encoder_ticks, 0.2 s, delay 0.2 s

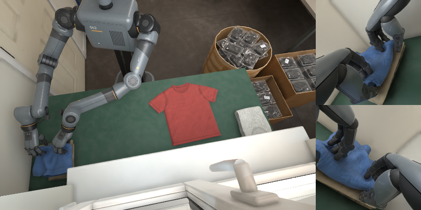R joints 33 39 -23 82 38 -50 12, 736 -280 51, 23 4 -97, 95 22 24, 31, tips 17 24 123, 26 71 125, 6 72 125, -14 68 121. L joints 62 2 -58 56 17 -48 50, 707 -170 57, 23 -10 -97, -89 39 -25, 30, tips 17 -24 123, 26 -71 125, 6 -71 125, -15 -69 121. Torso joints 578. Base. Camera 768 350 974, -37 -4 -93, -13 99 1
2421,2494,1787,2985,2478,1483,2185,31,17,24,123,26,71,125,6,72,125,-14,68,121,2753,2075,1383,2687,2243,1498,2616,30,17,-24,123,26,-71,125,6,-71,125,-15,-69,121,578,0,0,2048

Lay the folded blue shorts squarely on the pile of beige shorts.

2413,2501,1791,2999,2485,1470,2187,38,17,20,123,26,74,124,6,73,125,-15,73,121,2749,2082,1386,2709,2258,1478,2602,36,17,-20,123,26,-73,124,6,-73,124,-15,-74,120,578,0,0,2048
